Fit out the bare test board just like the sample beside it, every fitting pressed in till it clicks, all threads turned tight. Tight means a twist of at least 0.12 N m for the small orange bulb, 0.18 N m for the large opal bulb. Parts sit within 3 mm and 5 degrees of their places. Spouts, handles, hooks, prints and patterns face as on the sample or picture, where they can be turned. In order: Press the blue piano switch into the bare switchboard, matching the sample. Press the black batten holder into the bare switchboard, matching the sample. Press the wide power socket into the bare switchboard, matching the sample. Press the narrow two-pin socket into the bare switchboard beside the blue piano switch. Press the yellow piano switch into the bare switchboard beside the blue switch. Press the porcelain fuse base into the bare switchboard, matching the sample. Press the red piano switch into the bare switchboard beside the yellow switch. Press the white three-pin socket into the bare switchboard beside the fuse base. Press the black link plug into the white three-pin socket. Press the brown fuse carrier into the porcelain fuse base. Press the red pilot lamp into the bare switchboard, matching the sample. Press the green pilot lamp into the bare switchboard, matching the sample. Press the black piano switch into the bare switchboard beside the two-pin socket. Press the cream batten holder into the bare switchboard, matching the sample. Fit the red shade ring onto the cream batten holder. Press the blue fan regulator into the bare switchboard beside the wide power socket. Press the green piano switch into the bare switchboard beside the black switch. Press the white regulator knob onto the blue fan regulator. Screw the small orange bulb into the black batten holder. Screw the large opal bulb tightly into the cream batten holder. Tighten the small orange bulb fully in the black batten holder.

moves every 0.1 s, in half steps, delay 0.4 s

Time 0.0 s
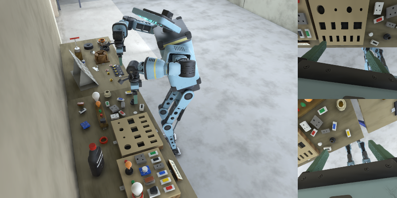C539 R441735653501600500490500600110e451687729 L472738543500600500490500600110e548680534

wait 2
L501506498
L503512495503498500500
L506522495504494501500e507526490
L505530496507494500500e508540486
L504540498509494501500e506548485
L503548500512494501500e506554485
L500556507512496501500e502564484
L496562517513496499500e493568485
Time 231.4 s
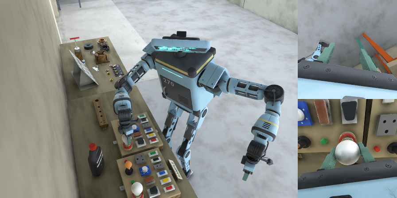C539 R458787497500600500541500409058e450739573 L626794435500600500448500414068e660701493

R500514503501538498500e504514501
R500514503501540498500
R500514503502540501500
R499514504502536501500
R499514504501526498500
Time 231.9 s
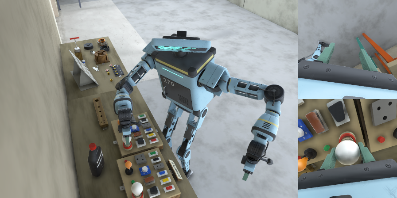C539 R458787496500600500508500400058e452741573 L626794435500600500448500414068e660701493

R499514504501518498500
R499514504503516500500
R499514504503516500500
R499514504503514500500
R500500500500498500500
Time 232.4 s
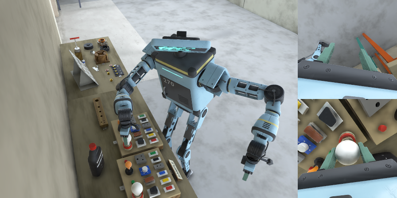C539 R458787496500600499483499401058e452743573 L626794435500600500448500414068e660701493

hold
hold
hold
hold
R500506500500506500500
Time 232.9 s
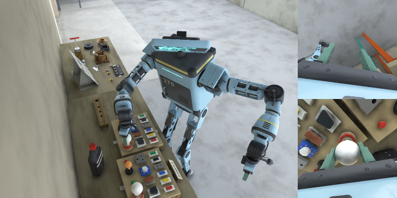C539 R458787496500600499478499402058e452743573 L626794435500600500448500414068e660701493

R500512500500512500500
R500514500500524500500
R499514502500532500500
R499512502501526498500
hold
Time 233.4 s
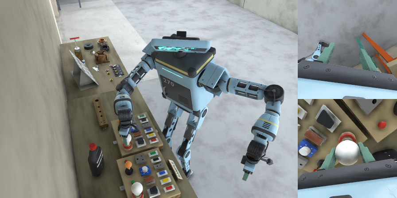C539 R458787496500600499475499403058e452743573 L626794435500600500448500414068e660701493

hold
R500500500500500500500
hold
hold
hold
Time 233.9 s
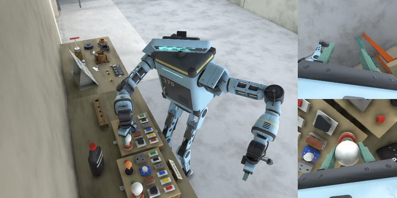C539 R458787496500600499461499408058e453744573 L626794435500600500448500414068e660701493

R500500500500498500510
hold
R500500500500500500500
R500486500500504500500
R499468502502504501500
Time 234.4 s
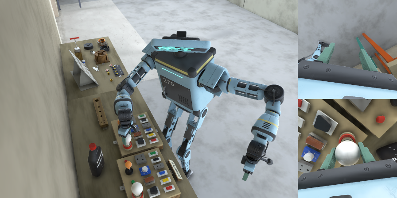C539 R458787496500600499462499408068e453744573 L626794435500600500448500414068e660701493

R499440502
R502418504e478442497
R507412522e457428512
R512422545501500498522e446434531
R519450570501498498500e440450550
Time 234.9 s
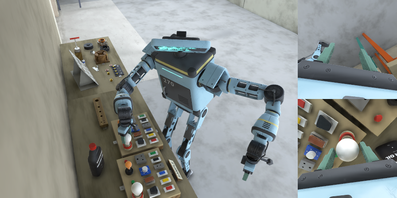C539 R458780496500600499460499408068e452741572 L626794435500600500448500414068e660701493

R525472586e438456564
R529494597501498498500e443460570
R533506599502496497500e453478570
R529512594e463500562
R526518585
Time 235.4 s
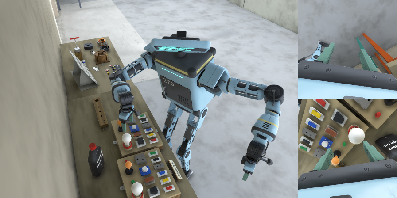C539 R462763510499600499461499408090e438724582 L626794435500600500448500414068e660701493

R519518563501498498500
R513516541
R508514520
hold
hold
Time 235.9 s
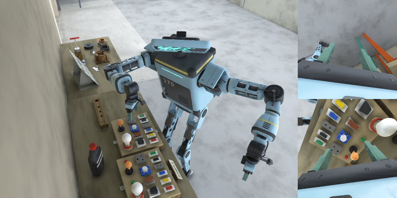C539 R469766533500600500464500407090e428723597 L626794435500600500448500414068e660701493

hold
R482506502502492501460
R460512501502484501500
R433522501501476498500
R414528500501470498500
R410532502500468500500
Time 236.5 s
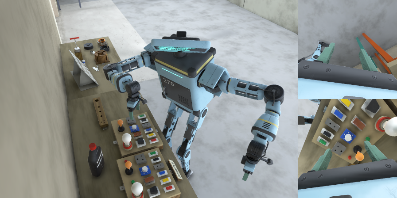C539 R470768535500600500465500407090e428725600 L626794435500600500448500414068e660701493

R420534502500470500500
R444532502500480500500
R468528500499488502500
R487518501
hold
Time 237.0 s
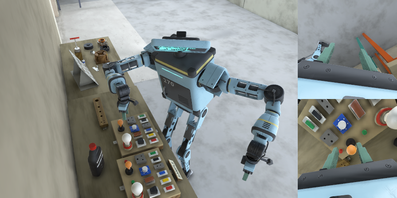C539 R450774536501600501489501401050e425726609 L626794435500600500448500414068e660701493

R500500500
hold
R500502500
R498512499
R498526499
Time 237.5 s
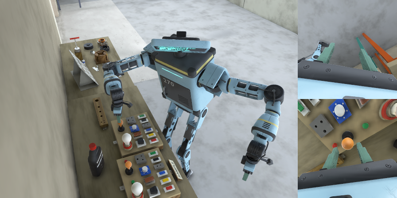C539 R444779536500600501496501400050e425728610 L626794435500600500448500414068e660701493

R500536500
R500540500
R500536500
R500528500
R500514500
hold
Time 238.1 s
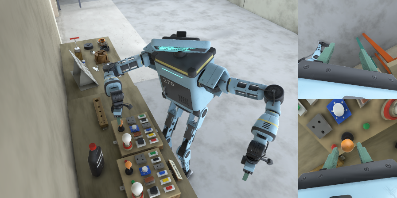C539 R444785536500600501496501400050e425731610 L626794435500600500448500414068e660701493

hold
R500500500500500500481
hold
hold
hold
hold
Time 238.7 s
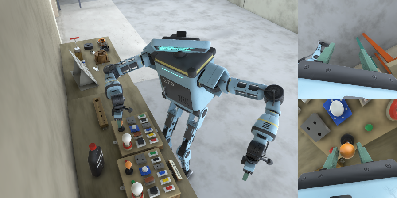C539 R444790536500600501496501400050e426733610 L626794435500600500448500414068e660701493

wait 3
R500502500500508500500
R500506500500516500500
R500508500500524500500
R500510500500532500500
R500510500500536500500
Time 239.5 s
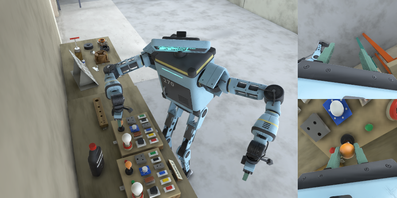C539 R444790536500600501495501400037e426733610 L626794435500600500448500414068e660701493

R500508500500536500500
R500508500500532500500
R500508500498524499500
R500508500498514499500
hold
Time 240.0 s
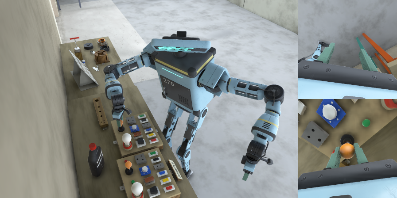C539 R444790536500600501470501405037e426734610 L626794435500600500448500414068e660701493

hold
R500500500500498500500
hold
hold
hold
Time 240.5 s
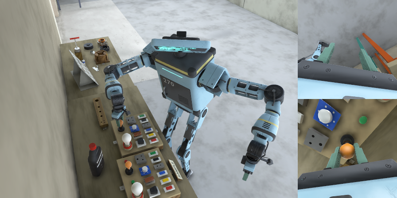C539 R444790536501600500460500408037e426735611 L626794435500600500448500414068e660701493

R498500499500500500510
hold
hold
hold
R502494501500502500500
R502478501
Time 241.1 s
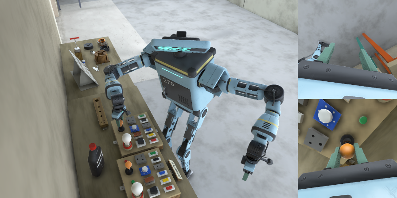C539 R444790536501600500461500408043e426735611 L626794435500600500448500414068e660701493

R500454500500502500500
R500428500
R504416508
R513422526
R524438546501500498540
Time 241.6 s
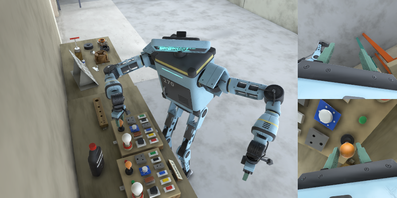C539 R444787536501600500460500408047e426733611 L626794435500600500448500414068e660701493

R533460568501500498540
R541480583503498500540
R544494587
R545502586
R541506581e496496561
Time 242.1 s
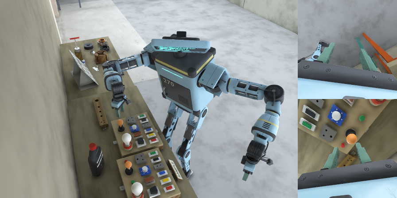C539 R448768543501600500459500409058e423725617 L626794435500600500448500414068e660701493

R534506566501498498500
R524504549
R515502530
R508502513
R503502502500500500500
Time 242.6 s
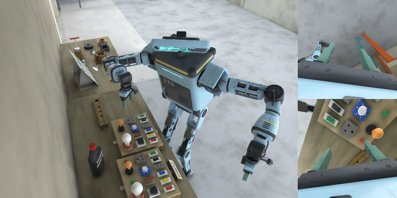C539 R459767565500600501460501408090e422725633 L626794435500600500448500414068e660701493

R500500500
hold
hold
hold
hold
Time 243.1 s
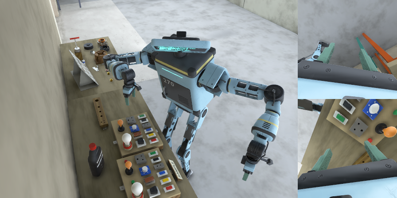C539 R462767571500600501461501408090e422725635 L626794435500600500448500414068e660701493

hold
hold
hold
hold
hold
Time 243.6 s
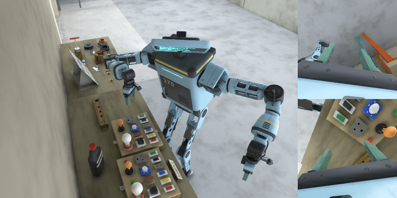C539 R461767571500600501461501408090e422725636 L626794435500600500448500414068e660701493

hold
hold
hold
hold
hold
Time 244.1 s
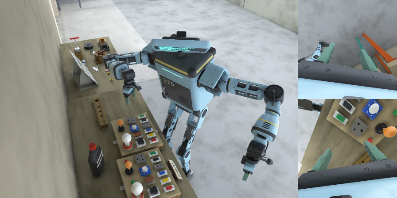C539 R461767571500600501461501408090e422725636 L626794435500600500448500414068e660701493

done
